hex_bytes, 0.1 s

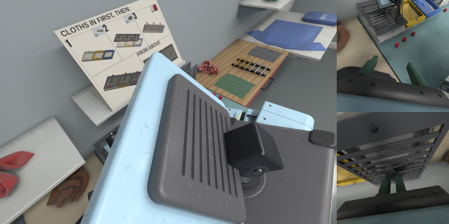R -368 738 413, -41 81 41, -69 2 -72, 13. L -269 667 133, -1 75 66, 100 -1 2, 79. Base. Camera 821, -7 76 65, 100 9 0

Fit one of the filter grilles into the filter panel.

807803817800800800FFF800800800800800800474800800800
